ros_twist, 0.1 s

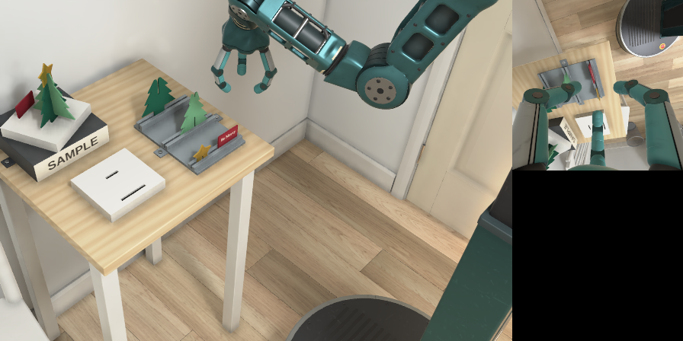R 473 83 195, 1 0 -100, -71 70 -1, 55, tips 0 -36 153, 31 18 153, -31 18 153. Base. Camera -209 861 983, 44 -55 -71, -73 -68 7

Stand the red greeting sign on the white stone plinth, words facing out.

twist: {linear: {x: 0.025, y: 0.024, z: 0.007}, angular: {x: -0.02, y: 0.02, z: 1.07}}
gripper: {position: 0.056}
thumb: {thumb_x: 0.000, thumb_y: 0.000, thumb_z: 0.000}
index: {index_x: 0.000, index_y: 0.000, index_z: 0.000}
middle: {middle_x: 0.000, middle_y: 0.000, middle_z: 0.000}
cmd_vel: {linear: {x: 0.000, y: 0.000}, angular: {z: 0.00}}
